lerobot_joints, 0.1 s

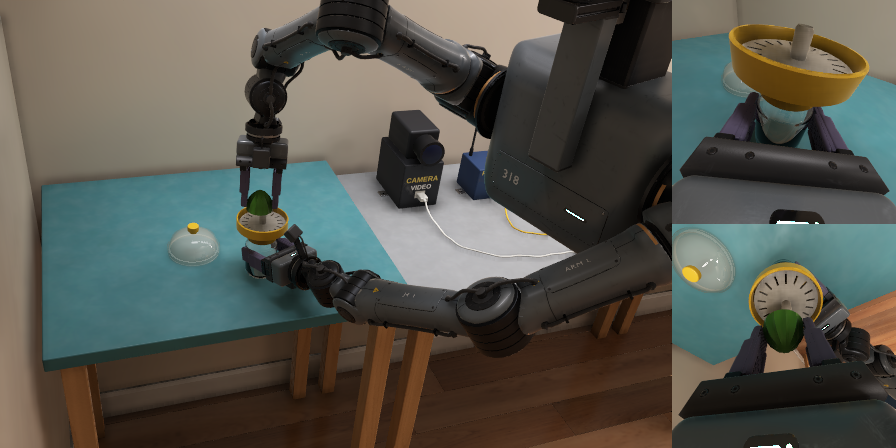R joints 121 -7 115 123 68 12 104, 357 -437 179, 13 17 -98, -81 58 -1, 49. L joints 52 -22 -111 52 12 3 -116, 346 -439 56, 10 -98 -19, -99 -10 0, 64. Torso joints 524. Base. Camera 981 550 911, -53 -64 -55, -80 59 9
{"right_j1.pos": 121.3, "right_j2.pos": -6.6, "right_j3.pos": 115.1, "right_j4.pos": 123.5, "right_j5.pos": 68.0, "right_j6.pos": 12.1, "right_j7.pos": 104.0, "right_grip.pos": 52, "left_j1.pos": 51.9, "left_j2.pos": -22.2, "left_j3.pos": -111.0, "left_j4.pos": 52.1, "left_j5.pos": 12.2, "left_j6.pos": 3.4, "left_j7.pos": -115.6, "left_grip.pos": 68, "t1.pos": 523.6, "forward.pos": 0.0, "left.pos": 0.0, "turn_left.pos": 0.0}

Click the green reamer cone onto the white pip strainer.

{"right_j1.pos": 120.0, "right_j2.pos": -5.5, "right_j3.pos": 115.0, "right_j4.pos": 124.3, "right_j5.pos": 67.9, "right_j6.pos": 10.8, "right_j7.pos": 101.3, "right_grip.pos": 42, "left_j1.pos": 51.9, "left_j2.pos": -22.3, "left_j3.pos": -110.9, "left_j4.pos": 52.0, "left_j5.pos": 12.2, "left_j6.pos": 3.5, "left_j7.pos": -115.5, "left_grip.pos": 58, "t1.pos": 523.8, "forward.pos": 0.0, "left.pos": 0.0, "turn_left.pos": 0.0}
